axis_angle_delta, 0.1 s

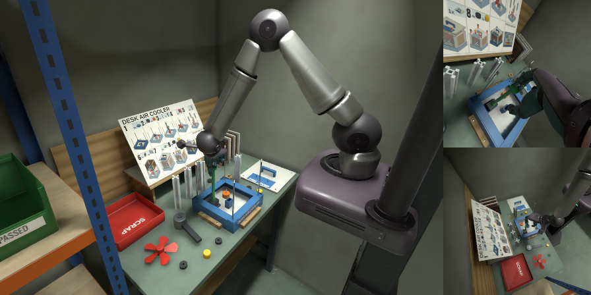R 512 61 226, 8 -12 -99, 48 -86 14, 42, tips 15 18 124, 24 76 125, 7 75 124, -10 40 66, -22 39 59. Base. Camera -15 675 735, 55 -70 -46, -78 -62 1

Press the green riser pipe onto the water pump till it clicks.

position: -0.3 0.0 -1.8; rotation: 0.75 0.67 0.01 1.4; gripper: 4.1; thumb: 0.0 0.0 0.0; index: 0.0 -0.1 0.0; middle: 0.0 0.0 0.1; ring: 0.0 0.0 0.0; little: 0.0 0.0 0.0
base: 0.0 0.0 0.0
